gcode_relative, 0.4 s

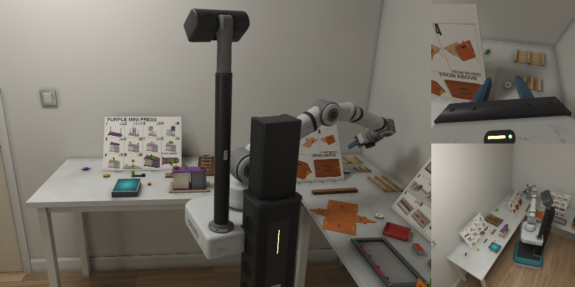R 250 -726 171, 78 -2 -63, -2 -100 1, 52. Base. Camera -1053 566 711, 88 -36 -30, -37 -93 1

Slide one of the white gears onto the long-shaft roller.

G91 G1 X26.9 Y-14.0 Z-79.6 A0.5 B0.7 C2.3 S52.1
